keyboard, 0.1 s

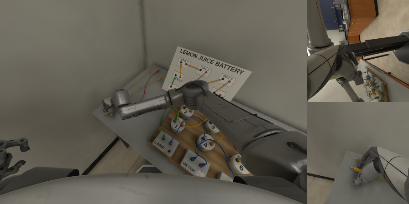R -285 615 360, -23 95 -21, -68 0 73, 10, tips 17 32 122, 18 69 123, 7 47 80, -11 43 71. L -365 347 63, 79 56 25, -30 0 96, 10, tips 17 -32 122, 18 -70 124, 7 -47 80, -11 -44 71. Base. Camera 618, 0 81 59, 100 0 0

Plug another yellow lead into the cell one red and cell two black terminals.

R> x3 thumb 0 4 0 index 0 -3 -1 L> x1
